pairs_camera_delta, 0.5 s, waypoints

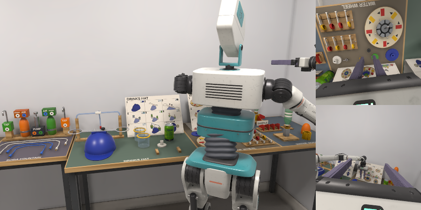R 690 -237 1407, -49 -15 86, 87 -6 49, 128. L 459 54 1808, 1 97 26, -97 7 -22, 33. Base. Camera 693, -1 -97 -26

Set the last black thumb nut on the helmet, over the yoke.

L: position x=-1 y=+98 z=+26 grip=+9 | base forward=+0 left=+0 turn_left=+0.0
